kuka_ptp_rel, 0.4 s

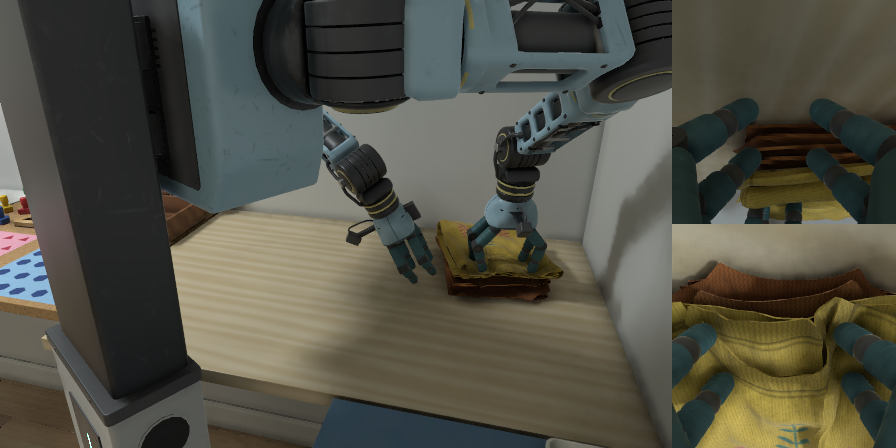R joints 93 35 -124 89 -88 50 100, 513 -166 62, 10 10 -99, -69 73 1, 70, tips 18 -49 130, 19 38 130, -19 47 131, -19 -42 131. L joints 75 18 -114 104 -145 53 153, 418 -54 45, 39 -32 -86, 72 69 8, 30, tips 18 23 131, 19 -23 131, -19 -23 131, -19 23 131. Torso joints 759. Base. Camera -249 -544 465, 63 68 -38, 73 -69 -2

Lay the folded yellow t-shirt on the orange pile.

R: PTP_REL {A1 0.00, A2 0.00, A3 -0.01, A4 -0.03, A5 0.04, A6 -0.02, A7 -0.05}
R: GRIP(62.9)
R: SET_thumb({thumb_x 0.0, thumb_y 10.4, thumb_z 1.4})
R: SET_index({index_x 0.0, index_y -27.6, index_z 0.9})
R: SET_middle({middle_x 0.0, middle_y -15.1, middle_z 1.2})
R: SET_ring({ring_x 0.0, ring_y 11.2, ring_z -1.0})
